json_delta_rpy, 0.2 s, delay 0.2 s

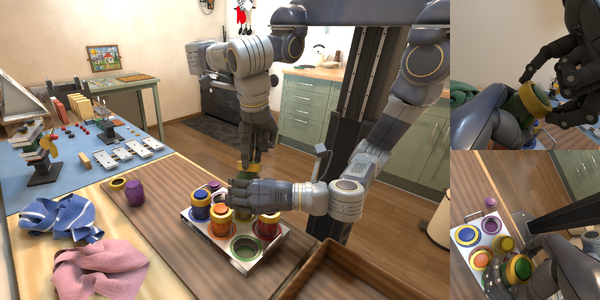R 432 24 239, 30 29 -91, -79 -46 -41, 50, tips 15 14 124, 24 79 126, 7 79 126, -10 43 56, -22 42 51. L 451 8 175, 5 -92 -39, -95 7 -31, 16, tips 15 -30 121, 21 -65 124, 4 -58 122, -12 -74 121, -28 -85 110. Base. Camera 757 375 524, -52 -72 -47, -81 59 0

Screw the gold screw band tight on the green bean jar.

{"right": {"position": {"x": 0.3, "y": 0.5, "z": -0.4}, "rotation": {"roll": 2.3, "pitch": 2.3, "yaw": -7.5}, "grip": 0.36}, "left": {"grip": 0.01, "ring": {"ring_x": 0.0, "ring_y": 1.8, "ring_z": 0.8}}}
